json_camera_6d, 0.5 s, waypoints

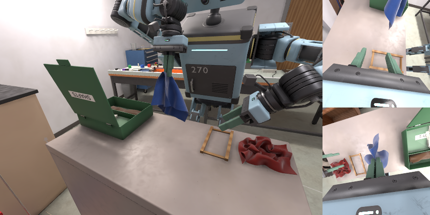R 24 -123 530, -8 97 23, -87 -18 46, 2. L 210 46 481, -60 48 64, 49 -41 77, 57. Base. Camera 420, -5 -90 -44
{"right": {"position": [0.024, -0.123, 0.530], "rotation": [-0.483, 0.164, -0.860, -0.872, -0.177, 0.456], "gripper": 0.002}, "left": {"position": [0.210, 0.046, 0.481], "rotation": [-0.632, -0.775, -0.007, 0.494, -0.410, 0.767], "gripper": 0.057}, "base": [0.000, 0.000, 0.000]}

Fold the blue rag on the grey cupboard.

{"right": {"position": [0.025, -0.124, 0.528], "rotation": [-0.483, 0.168, -0.860, -0.873, -0.174, 0.456], "gripper": 0.000}, "left": {"position": [0.189, 0.042, 0.488], "rotation": [-0.598, -0.800, -0.044, 0.488, -0.407, 0.772], "gripper": 0.057}, "base": [0.000, 0.000, 0.000]}
